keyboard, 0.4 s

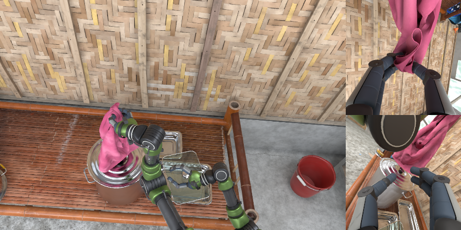R 96 1359 654, -97 3 25, 16 -70 69, 30, tips 0 -24 146, 12 23 146, -12 23 147. L -149 1034 766, -37 36 85, -92 -2 -39, 1, tips 0 11 147, 12 -7 147, -12 -7 148. Camera 1783, 6 80 60, 100 -7 0

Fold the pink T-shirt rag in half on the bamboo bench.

L> r66 i3 q3 j1 x1
